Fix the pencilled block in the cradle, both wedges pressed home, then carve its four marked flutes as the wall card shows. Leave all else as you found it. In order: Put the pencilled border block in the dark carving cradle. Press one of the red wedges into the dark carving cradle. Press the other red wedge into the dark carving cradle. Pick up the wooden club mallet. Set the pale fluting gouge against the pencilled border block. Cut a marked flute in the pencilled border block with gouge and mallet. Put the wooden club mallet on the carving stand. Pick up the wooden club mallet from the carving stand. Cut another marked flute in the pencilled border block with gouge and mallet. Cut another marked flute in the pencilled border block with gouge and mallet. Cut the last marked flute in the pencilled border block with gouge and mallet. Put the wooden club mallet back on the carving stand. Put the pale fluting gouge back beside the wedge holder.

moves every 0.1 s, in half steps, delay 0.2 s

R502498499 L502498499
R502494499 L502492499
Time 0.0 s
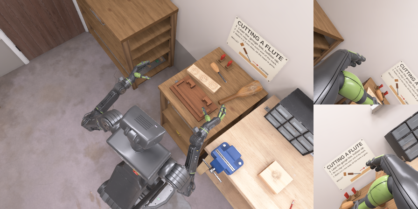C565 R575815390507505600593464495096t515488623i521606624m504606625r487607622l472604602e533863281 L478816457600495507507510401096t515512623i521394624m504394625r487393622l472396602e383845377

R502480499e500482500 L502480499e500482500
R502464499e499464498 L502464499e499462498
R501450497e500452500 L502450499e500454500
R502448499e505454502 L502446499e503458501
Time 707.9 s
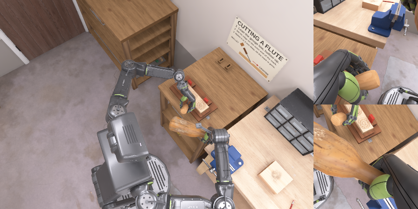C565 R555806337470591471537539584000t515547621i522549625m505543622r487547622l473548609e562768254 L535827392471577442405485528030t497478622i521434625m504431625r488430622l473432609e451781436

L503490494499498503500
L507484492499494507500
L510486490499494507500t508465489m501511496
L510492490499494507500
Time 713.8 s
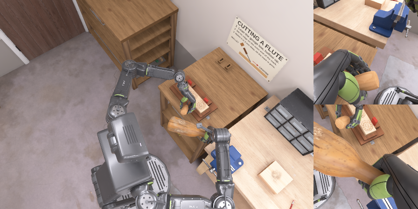C565 R554805338469590470532539586000t515547621i522549625m505543622r487547622l473547609e562768255 L535827390470574440405480524030t495478621i522435625m505432625r488429622l472431609e452781436

Rt508535477i495466477 L499466473505508497500
L515472465510512493500
L533486460512518489500e550494491
L552504454516524487500
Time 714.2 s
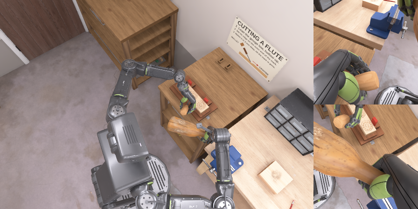C565 R554805338469590470532539586000t515547621i522548625m505543622r487547622l473547609e562768255 L534822387469576443405481526029t494478621i521435625m505432625r489429622l472431610e452779436

L567516452519526485500
L572524452521528484500
L570524453520528482500
L564528459518524483500
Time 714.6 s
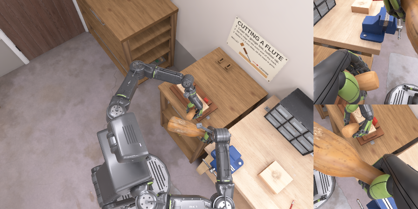C565 R554805338469590470532539586000t515547621i522548625m505543622r487547622l473547609e562768255 L545823378468584457409486539029t494478621i521435625m505432625r489429622l472431610e466780432

L556534465516520487500
L545540478512514489500
L535548488508510493500m499511496r500504499l502504499
L527552495506508494500e529518473
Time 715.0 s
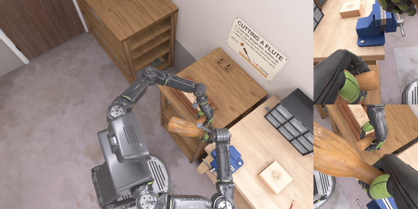C565 R554805338469590470532539586000t515547621i522548625m505543622r487547622l473547609e562767255 L559830371471592474416489554029t494478621i521435625m505432625r489429622l472431610e483782424

L523554497504506495500
L521548498504504495500
L517542498504504495500
L511528499
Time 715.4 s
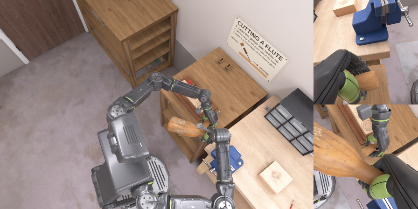C565 R554805338469590470532539586000t515547621i522548625m505543622r487547622l473547609e562768255 L566841369473594480420490559030t494478621i521435625m505432625r489429622l473431609e490787418

L505516497
L502506499502502499500
L499500498
hold
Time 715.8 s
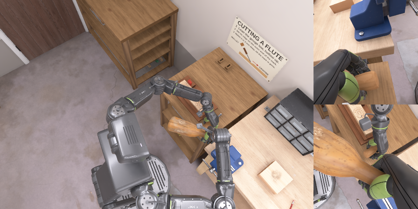C565 R554805337469590470532539586000t515547621i522548625m505543622r487547622l473547609e562767255 L570849369475595482421490560030t494478621i521435625m505432625r489429622l473431609e492790414

hold
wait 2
L498498501
L497498504
hold
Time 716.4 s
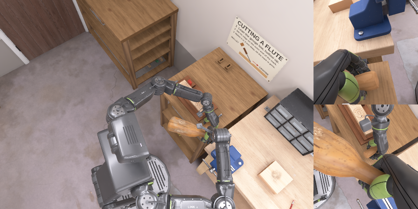C565 R554805337469590470532539586000t515547621i522548625m505543622r487547622l473547609e562768255 L570849369475595483421490561030t494478621i521435625m505432625r489429622l473431609e493790414

hold
hold
Rt508535478i495466476 L497502499t511464489m500511495r499503500l502503500
L497508499
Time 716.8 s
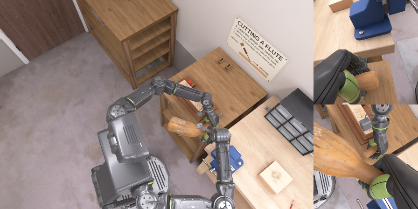C565 R554805338469590470532539586000t515547621i522548625m505543622r487547622l473547609e562768255 L570849370475595483421490561030t494478621i521435625m505432625r489429622l473431609e492790414

L499514498
L499516498t513465490r500505499l502503499
L497512499
L497506499
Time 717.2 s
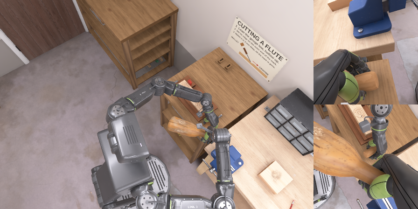C565 R554805338469590470532539586000t515547621i522548625m505543622r487547622l473547609e562768255 L570852370475595483421490561029t493477621i521436624m505432625r488428622l473430610e492791413

hold
Lt510473494i500511497m500509497r500504499l500502500
Lt503490499i500504499m500503499r500501500l500501500
L497498499501500497500t500501500i500499500m500499500r500499500l500499500
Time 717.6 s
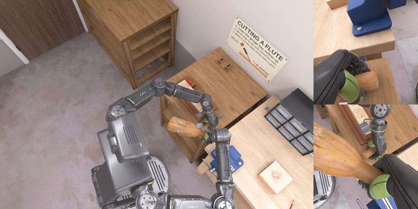C565 R554805337469590470532539586000t515547621i522548625m505543622r487547622l473547609e562768255 L570854370475595483421490561029t493478621i521436625m505432625r488429622l473430609e493793413

L497498499503502496500t500503500i499497500m500497500r500496500l500496500
L497498499502504495500t500504499i499495500m500495500r500494500l500495500
L497496499503506494500t511515501i500482500m500483500r500485500l500484500
L498496501504508491500t517512503m500487501r500490500l501490500
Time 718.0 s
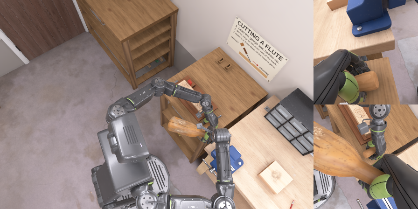C565 R554805337469590470532539586000t515547621i522548625m505543622r487547622l473547609e562768255 L570854370476596484422491562035t493481621i521433625m505429625r488426622l473427609e492793413

L498496501506510490500t516506503i500489500m500493500l501494500
L498498501507512487500t510500502l500497500
L498496501509514486500t506498501
L497496504508514485500
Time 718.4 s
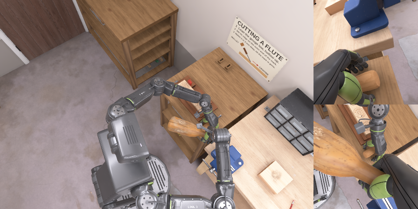C565 R554805337469590470532539586000t515547621i522548625m505543622r487547622l473547609e562768255 L570854371482598489426494566062t510493624i521416625m505416625r487415622l473415609e491793414

L497496504508516482500t502499500e495494507
L497498504510518481500
L499496503512520480500
L497498504512518480500
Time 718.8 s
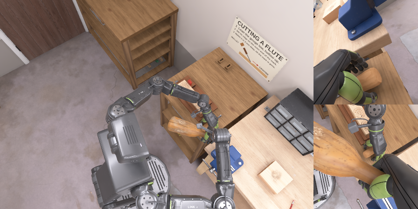C565 R554805338469590470532539586000t515547621i522548625m505543622r487547622l473547609e562767255 L571854372493600496433498574060t514491624i521416625m505416625r487415622l473413609e489792416

L496498502507512487500
hold
hold
hold
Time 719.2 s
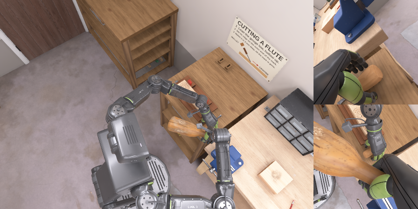C565 R554805338469590470532539586000t515547621i522548625m505543622r487547622l473547609e562767255 L571854373505600502442501581060t515491624i521416625m505416625r487415622l473413609e487792417

L498498501500502500500t501496500i500502500m499501500r500505500l500505500
L498498501499504498500t501486499i500508500m499504500r500507500l500507500
L498498501500504500500t500495500i500505500m500505500r500505500l500503500
Lt500496500i500505500m500505500r500505500l500503500
L497498499500502500500t500498500i500505500m500505500r500506500l500504500
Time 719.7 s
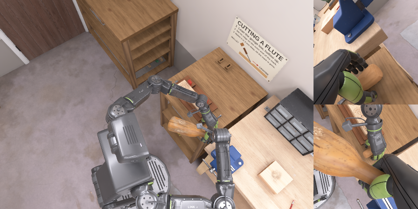C565 R554805337469590470532539586000t515547621i522548625m505543622r487547622l473547609e562767255 L571854373505600502443501582052t515486624i521419625m504418625r487419622l473418610e487793417

L497498499t500497500m500505500l500503500
Lt500497500i500504500m500505500r500506500l500503500
Lt500497500i500504500m500505500r500506500l500503500
Rt508534479i495465476 Lt500497500i500504500m500505500r500506500l500503500
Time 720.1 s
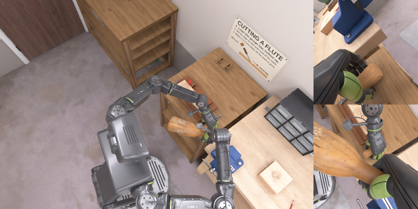C565 R554805337469590470532539586000t515547621i522548625m505543622r487547622l473547609e562767255 L571854373505600502444501583041t515481624i521426625m504424625r488426622l473422609e487793417

Lt500501500i500499500m500505500r500506500l500504500
Lm500505500r500506500l500504500
Lt501486498i500507499m500503499r500501499l500506500
Lt502471492i500515497m500505498r500498500
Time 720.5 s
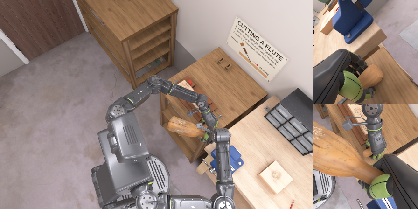C565 R554805338469590470532539586000t515547621i522549625m505543622r487547622l473547609e562767255 L571854374505600502444501583036t515480624i521428625m504430626r488433622l473426610e487793417

Lt503461486i500520495m500508497r500498500
Lt503464486m501510496r500505498
Lt503464486i499522493m501513495r501508498l500503500
Li499523493r501507498
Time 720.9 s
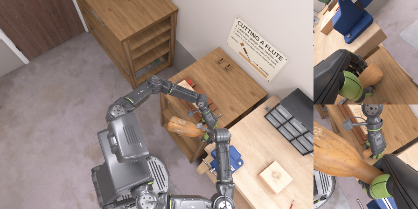C565 R554805338469590470532539586000t515547621i522549625m505543622r487547622l473547609e562767255 L571854374505600502444501583033t515476624i521428625m504430626r487433622l473431610e487793417

hold
hold
R499494498 L496488497
R504494498 L496478497
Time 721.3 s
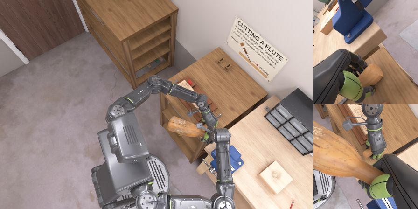C565 R554805338469590470532539586000t515547621i522549625m505543622r487547622l473547609e562767255 L571854374505600502444501583032t516476624i521429625m504430625r488435622l472434610e487793417

R509492500502498504500 L495458496
R516492500501496502500 L492440493
R519490501501496502500 L486428496500498500500
R521492500499496503500 L481428499498496501500
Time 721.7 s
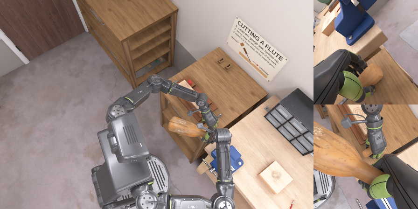C565 R555805338469590470531539586000t515547621i522549625m505543622r487547622l473547609e562767255 L571850373505600502444501583032t516477624i521429625m504430625r488435622l472434610e487791418

R518490499499496503500 L471432504493492504500
R518492499501496502500 L457438514489488508500e468472529
R512492501501496502500 L444446528484480513500e451474536
R504492500 L433452536481476515500
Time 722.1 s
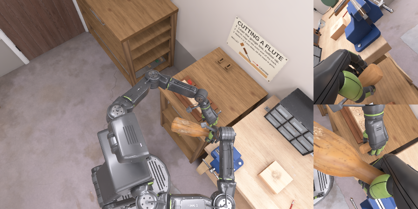C565 R560804338471590467529541586000t515547621i522549625m505543622r487547622l473547609e562767257 L567836373503600500442502581032t516476624i521429625m504430625r488435622l472434610e484785422

R500494500 L430462542479474516500
L435470544480474518500
R499494498 L438476545478472519500
L441478543480474518500
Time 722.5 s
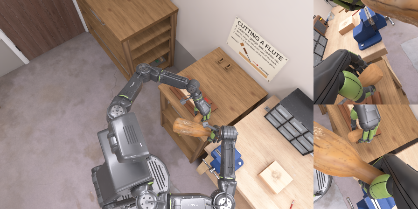C565 R562804338473590466528541587000t515547621i522549625m505543622r487547622l473547609e562766258 L554826380494599487429505570032t516477624i521429625m504430625r488435622l472434610e470781431

L447486540481476515500
L454496532484480513500
L466506521489486508500
L477512512494492506500
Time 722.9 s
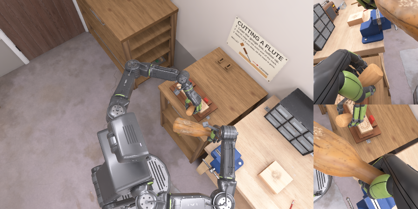C565 R562804338473590466528541587000t515547621i522549625m505543622r487547622l473547609e562766258 L541822390486594470416505554032t516477624i521429625m504430625r488435622l472434610e455779435

L485512506497496504500
L492508502499498503500
hold
hold
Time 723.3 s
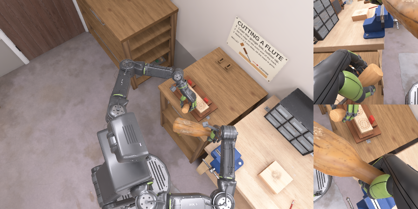C565 R562804338473590466528541587000t515547621i522549625m505543622r487547622l473547609e562766258 L536824393484592463412504547032t516477624i521429625m504430625r488435622l472434610e449780436

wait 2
L498498496
R498496501
Lt501464486m500512496r500505499
R498496501
